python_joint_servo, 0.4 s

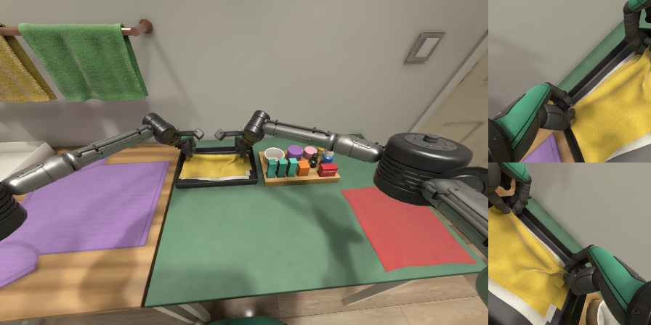R joints 85 22 -91 69 53 -53 49, 661 -49 821, 0 0 -100, 98 18 0, 0, tips 17 44 121, 24 59 125, 6 55 124, -10 43 56, -22 42 51. L joints 80 33 -83 70 56 -50 36, 676 152 816, -1 1 -100, -99 17 1, 0, tips 19 -50 120, 24 -61 126, 6 -52 123, -10 -43 56, -22 -42 51. Torso joints 228. Base. Head -5 36. Camera 149 -8 1282, 71 -7 -70, -9 -100 1
right.servo_j([1.479, 0.385, -1.589, 1.211, 0.918, -0.919, 0.862])
right.gripper.move(0.000)
right.move_thumb(0.017, 0.044, 0.121)
right.move_index(0.024, 0.059, 0.125)
right.move_middle(0.006, 0.055, 0.124)
right.move_ring(-0.010, 0.043, 0.056)
right.move_little(-0.022, 0.042, 0.051)
left.servo_j([1.396, 0.572, -1.452, 1.215, 0.971, -0.879, 0.626])
left.gripper.move(0.000)
left.move_thumb(0.019, -0.050, 0.120)
left.move_index(0.024, -0.061, 0.126)
left.move_middle(0.006, -0.052, 0.123)
left.move_ring(-0.010, -0.043, 0.056)
left.move_little(-0.022, -0.042, 0.051)
torso.move(0.228)
base.move(0.000, 0.000, 0.000)
head.move(-0.087, 0.630)

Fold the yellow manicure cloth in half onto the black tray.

right.servo_j([1.478, 0.362, -1.579, 1.150, 0.941, -0.903, 0.818])
right.move_thumb(0.018, 0.064, 0.112)
right.move_index(0.021, 0.044, 0.119)
right.move_middle(0.005, 0.044, 0.118)
right.move_little(-0.021, 0.041, 0.051)
left.servo_j([1.396, 0.561, -1.452, 1.204, 0.970, -0.878, 0.625])
left.move_thumb(0.019, -0.065, 0.112)
left.move_index(0.021, -0.044, 0.120)
left.move_middle(0.005, -0.044, 0.119)
left.move_ring(-0.011, -0.042, 0.056)
left.move_little(-0.021, -0.041, 0.051)
head.move(-0.087, 0.628)
